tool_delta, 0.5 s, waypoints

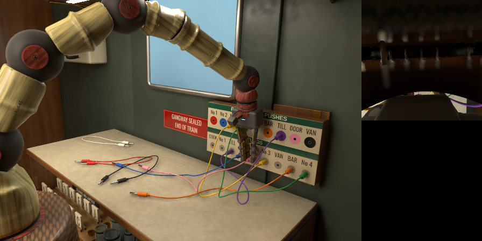R 241 365 914, 14 98 14, 72 0 -70, 17. Base. Camera 486, 0 25 97, 100 -1 0

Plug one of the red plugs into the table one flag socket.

R499500496500500500511 B500500500
